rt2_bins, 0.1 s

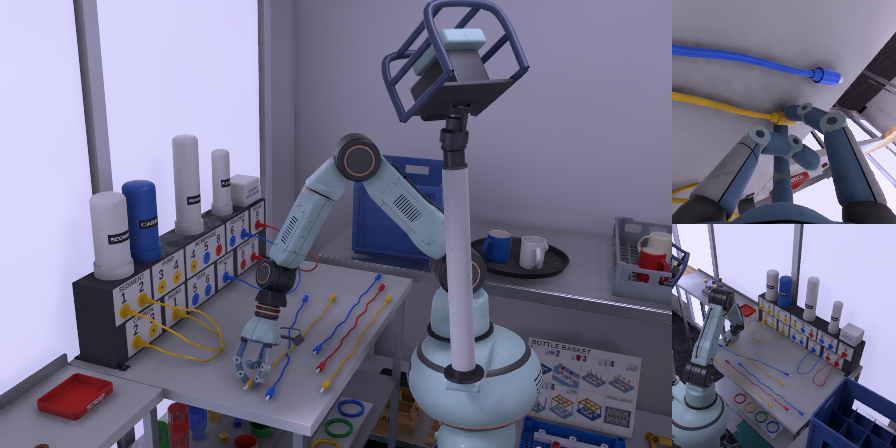R 385 317 14, 3 47 -88, 6 88 47, 19, tips 0 28 101, 12 2 145, -11 2 145. Base. Camera -283 1545 889, 33 -88 -33, -93 -36 2

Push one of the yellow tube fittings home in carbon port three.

0 129 127 133 128 128 127 248 128 128 128 128 128 128 128 128 128 128 128 128
